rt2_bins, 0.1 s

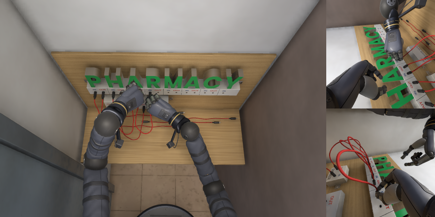R 641 80 304, 82 34 -46, 0 81 59, 0, tips 14 36 124, 16 55 126, 7 44 69, -10 41 61, -22 40 55. L 605 153 448, 75 34 -58, -35 93 9, 10, tips 15 -29 124, 15 -65 126, 7 -44 74, -10 -40 66, -22 -39 59. Base. Camera 190 21 1287, 39 1 -92, 2 -100 0

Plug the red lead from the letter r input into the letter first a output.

0 126 126 131 128 128 128 213 128 127 128 128 129 128 128 128 128 128 128 128 128 127 129 128 128 128 128 128 128 227 128 128 128 128 128 128 128 128 128 128 128 128 128 128 128 128 128 128
